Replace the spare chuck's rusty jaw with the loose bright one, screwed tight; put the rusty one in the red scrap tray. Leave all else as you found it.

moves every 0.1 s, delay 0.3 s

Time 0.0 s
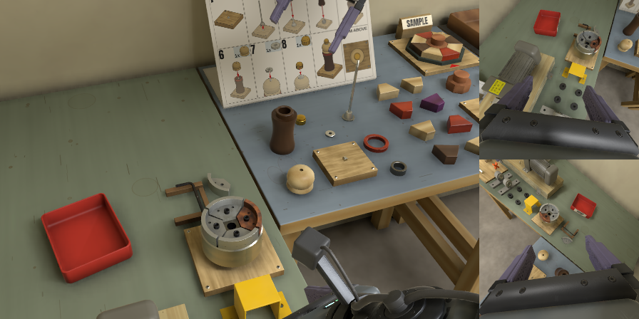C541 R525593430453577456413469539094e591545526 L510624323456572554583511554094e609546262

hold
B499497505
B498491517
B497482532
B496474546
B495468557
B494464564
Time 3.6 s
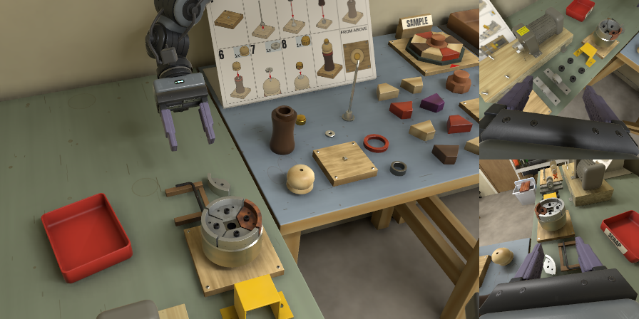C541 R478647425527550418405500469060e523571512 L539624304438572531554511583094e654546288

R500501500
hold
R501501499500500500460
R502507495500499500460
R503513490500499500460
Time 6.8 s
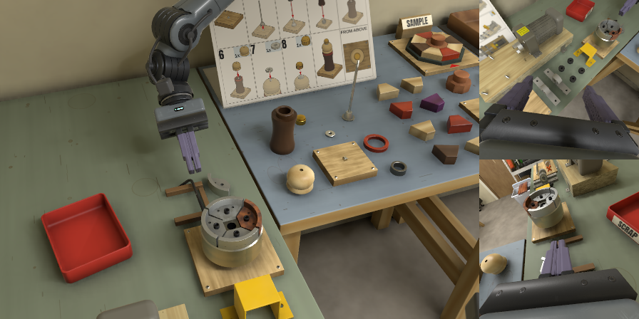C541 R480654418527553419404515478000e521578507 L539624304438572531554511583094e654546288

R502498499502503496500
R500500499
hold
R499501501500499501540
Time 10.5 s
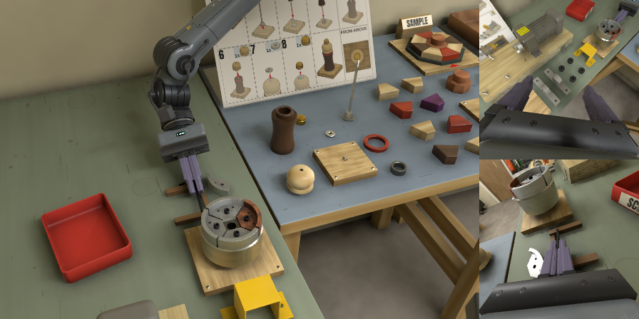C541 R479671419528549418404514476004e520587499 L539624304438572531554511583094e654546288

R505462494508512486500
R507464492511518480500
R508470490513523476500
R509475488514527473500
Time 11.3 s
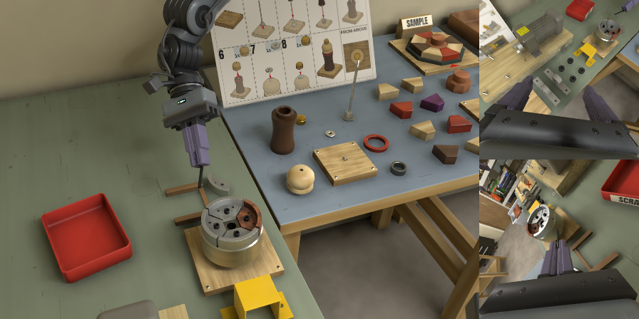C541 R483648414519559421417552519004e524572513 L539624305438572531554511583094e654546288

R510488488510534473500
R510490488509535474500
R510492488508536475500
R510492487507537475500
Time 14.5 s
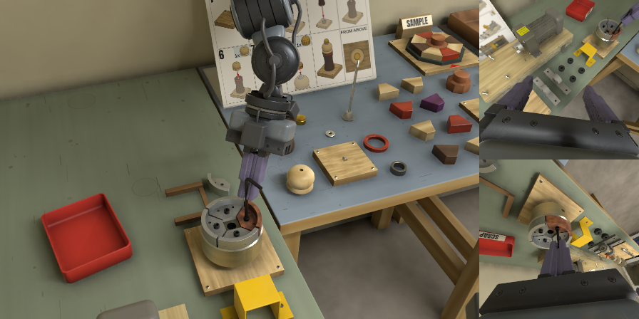C541 R503642388483587453594499465004e516582495 L539624305438572531554511583094e654546288

R499500500500482500500
R499500500500489500500
R500500500500496501500
hold
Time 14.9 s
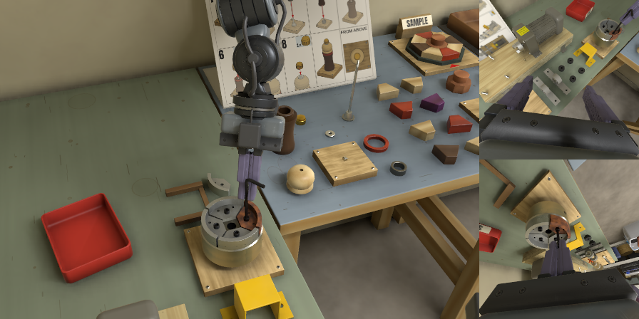C541 R503642388496586450600499490004e516580496 L539624305438572531554511583094e654546288

hold
R499500500501488500500
R499500500501475500500
R499500500500471500500
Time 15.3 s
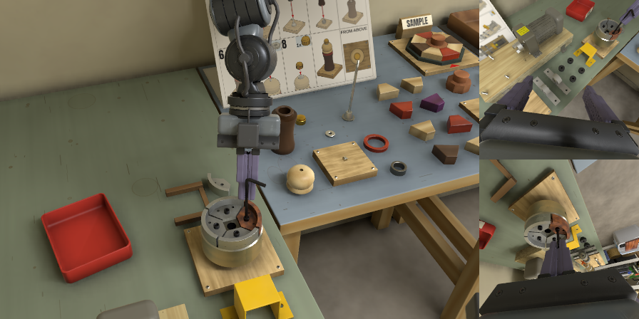C541 R503642388497586450600500494004e516580496 L539624305438572531554511583094e654546288

R499500500500473501500
R499500500500476501500
R499500500500477501500e491493482
R499500500500479501500e490487482
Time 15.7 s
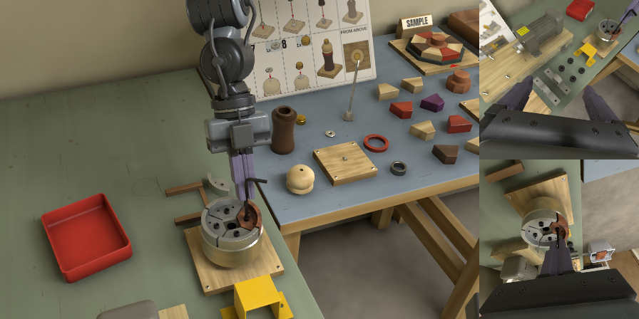C541 R502642388515587452596499529004e514581492 L539624304438572531554511583094e654546288

R499500500500482501500e491486483
R499500500500489501500
hold
hold
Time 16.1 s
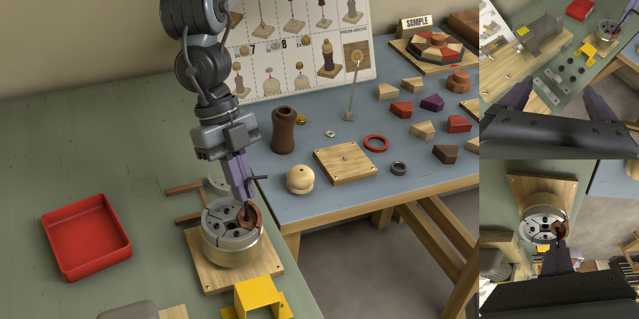C541 R502642388530587460580500560004e511578484 L539624304438572531554511583094e654547288

hold
R499492501e498491502
R499484501499499501500e497485504
R497484503496493503500
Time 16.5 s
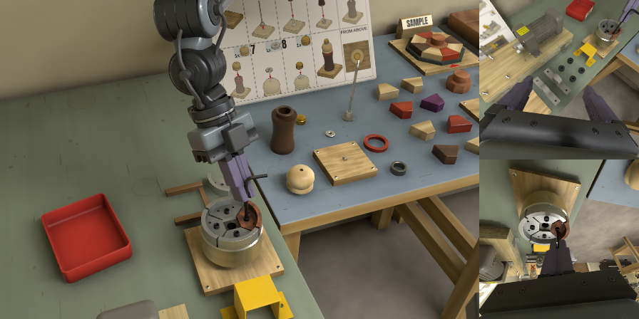C541 R502642388532587462576500565004e510576481 L539624304438572531554511583094e654546288

R496490505491486506500
R492494509486478510500
R489496512482472514500
R488499513479470518500
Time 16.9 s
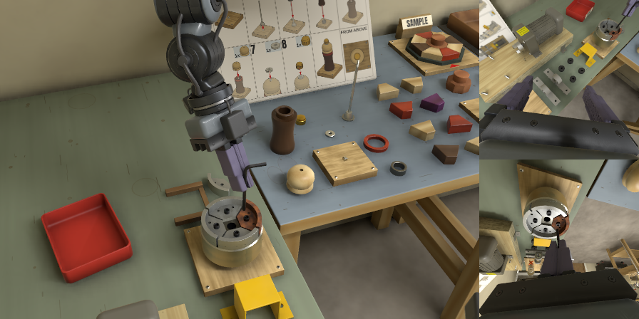C541 R501637389532586460571506570004e509572483 L539624304438572531554511583094e654547288

R489501513478469520500
R489502513478469521500
R488504513478469522500
R487505514479470523500
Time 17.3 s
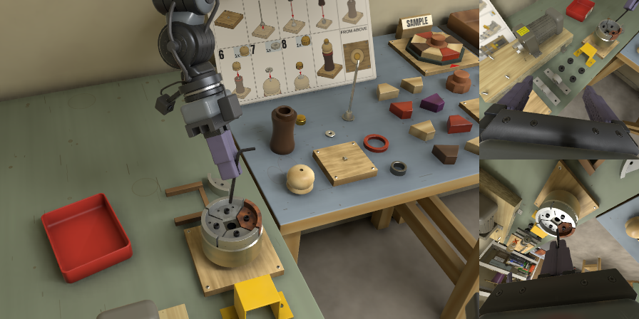C541 R496636395531580448524546586004e512569494 L539624305438572531554511583094e654547288

R488506514479471524500
R488508513479472525500
R488510514479474526500
R488510514479475527500
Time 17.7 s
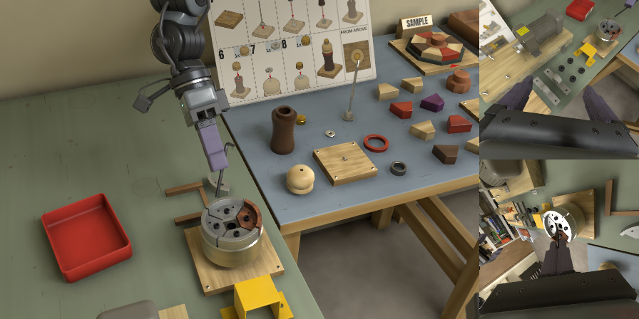C541 R491638401531572438466569564004e515568501 L539624304438572531554511583094e654547288

R488512514479476528500
R488514513480477529500
R489518513481478529500
R489522512481480528500
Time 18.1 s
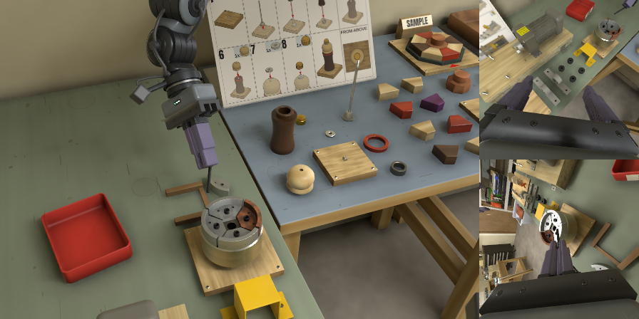C541 R486642406530564429426562525004e517567505 L539624305438572531554511583094e654547288

R490526511482482527500
R492531510486485524500
R493535508489490518500
R496531504494495510500
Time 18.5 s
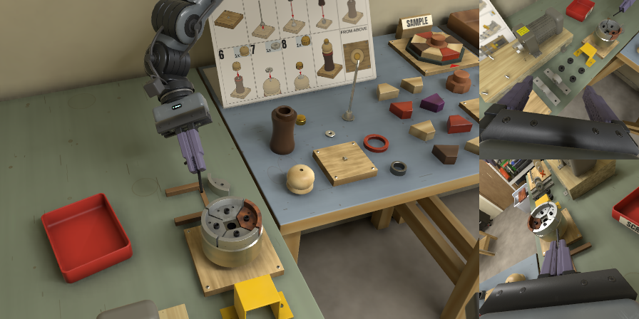C541 R480652413528553420404520479004e518571505 L539624304438572531554511583094e654547288

R499523501498498504500
R500514500
R502509501
R501506501
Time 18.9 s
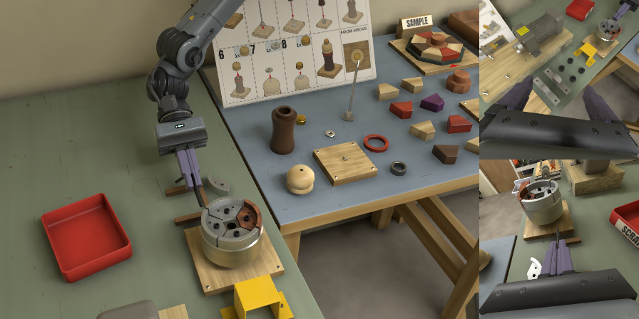C541 R479665415528549418405500468004e517579500 L539624304438572531554511583094e654546288

R502507501
R502507501
R502507501
R502506501
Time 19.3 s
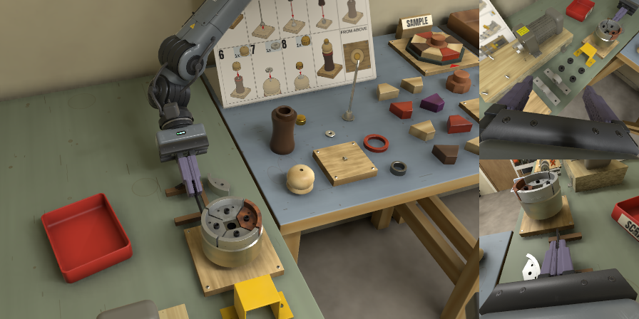C541 R479668415527549418405499468004e518580499 L539624305438572531554511583094e654546288

R501505501
hold
hold
hold
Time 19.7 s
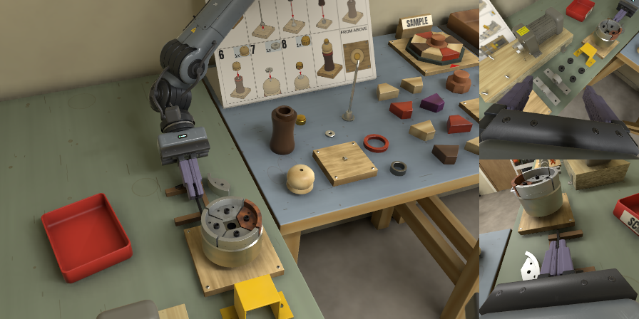C541 R479670415527549417405499468004e518582499 L539624305438572531554511583094e654546288

R501504500502500500517
hold
hold
hold
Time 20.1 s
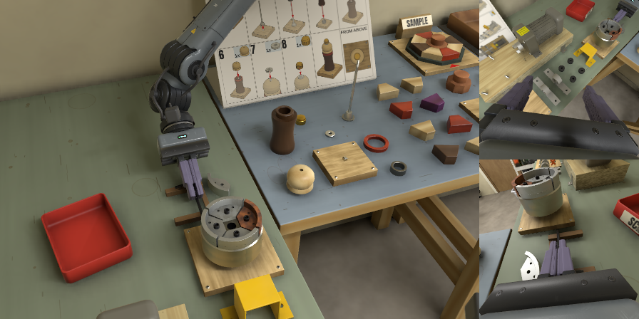C541 R479670415528549417405499468004e518582498 L539624305438572531554511583094e654547288

hold
hold
R501500500
hold
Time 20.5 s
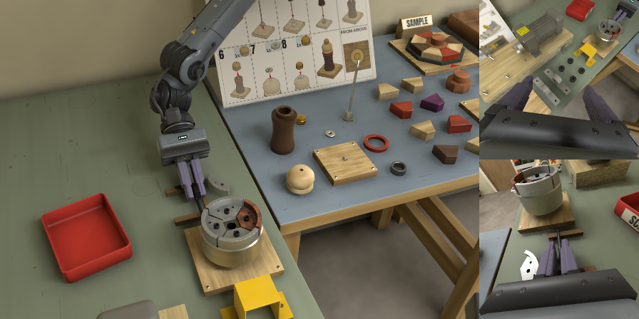C541 R479671415528549417405499468020e518582498 L539624305438572531554511583094e654547288

hold
hold
R500487500
R501474498501500500497
R503465493507500502500
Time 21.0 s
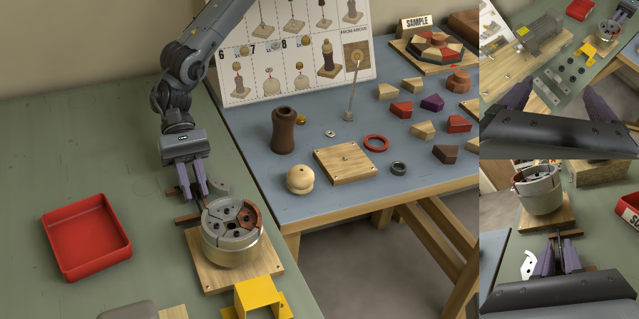C541 R480671415528550418405500468021e518582498 L539624304438572531554511583094e654546288

R508461485514500505496
R512466478521500507500
R516474474527500508500e491480490
R518482471530499509500e483489471
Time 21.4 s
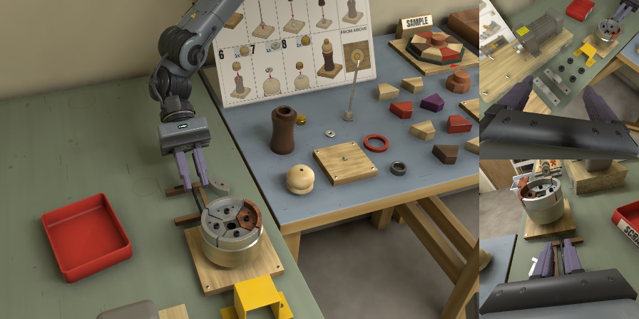C541 R480661414527554420405500468018e518575503 L539624305438572531554511583094e654547288

R517487470531499510500e478494454
R518492470533500510497
R517496471532500511500
R514502474527499509500e485490419
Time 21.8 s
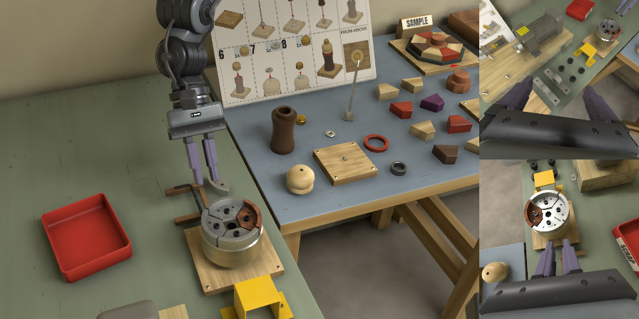C541 R487649403518582446405500468017e514566499 L539624305438572531554511583094e654546288

R512508481521499507500e493486431
R506513490513500504500e499488457
R503516496505501502504e500493479
R501513500e500497493
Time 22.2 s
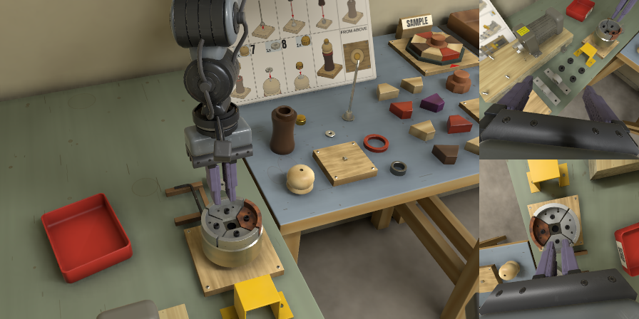C541 R494647391504599488405500468014e505563468 L539624304438572531554511583094e654546288

R500508500e500499498
R500504499e500498498
Re500499499
R500500500
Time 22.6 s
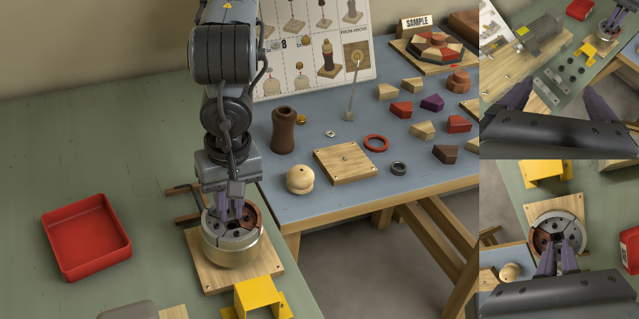C541 R496653388500600500405500468018e505559456 L539624305438572531554511583094e654547288

hold
R500500500
hold
hold
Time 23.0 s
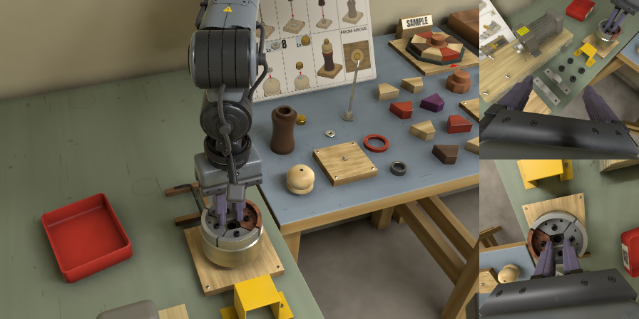C541 R496654388500600500405500468018e505559456 L539624304438572531554511583094e654546288

hold
R503501501
R505502501500499500500
R505502496
R507502491
R509501486
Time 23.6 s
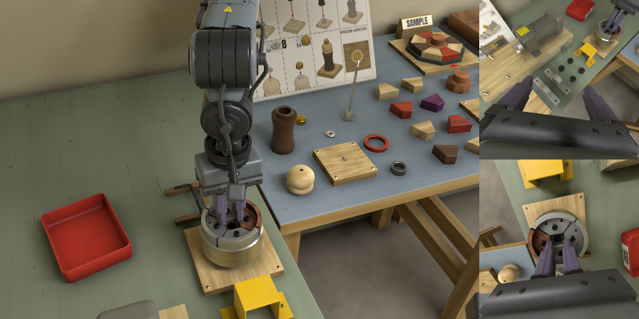C541 R496654388500600500405500468018e505559456 L539624304438572531554511583094e654546288

R508501486
R504501490
R500502497
R496502509500500499500
